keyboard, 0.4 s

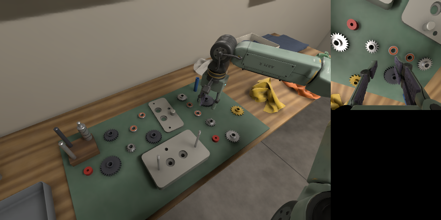R 187 499 481, 0 100 0, -81 0 58, 44. Base. Camera 1421, 1 75 66, 100 -1 0

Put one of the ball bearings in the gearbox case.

> a26 f5 s4 e15
